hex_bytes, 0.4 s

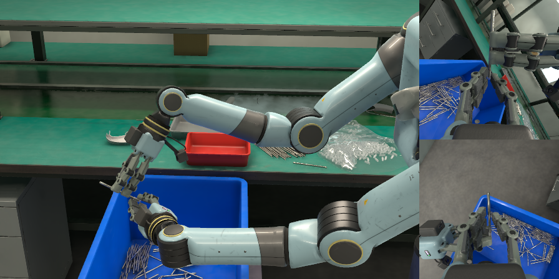R -200 633 1061, -51 79 -34, -41 12 90, 12. L -158 673 1071, -42 12 90, 51 -79 34, 6. Camera 822, 0 43 90, 100 0 0

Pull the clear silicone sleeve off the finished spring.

7FD7FB81981480E80CFFF800800800800800800FFF
